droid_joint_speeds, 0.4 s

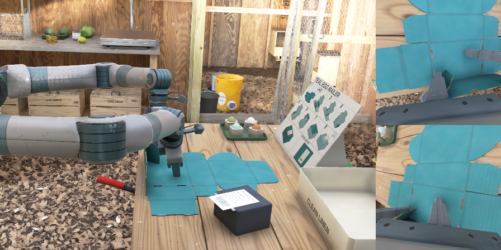R joints 99 33 -105 95 -78 50 -117, 684 -52 867, 18 47 -87, -4 -88 -48, 0. L joints 87 28 -79 92 -85 90 -116, 631 72 885, -4 -21 -98, 0 -98 21, 0. Torso joints 580. Base. Camera 443 -1368 1510, 19 92 -33, 98 -19 5

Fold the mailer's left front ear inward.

[0.00, 0.00, 0.00, 0.00, 0.00, 0.00, 0.00, 1.00, 0.00, -0.09, -0.03, 0.08, 0.00, 0.03, 0.12, 1.00, 0.000, 0.000, 0.000, 0.000]
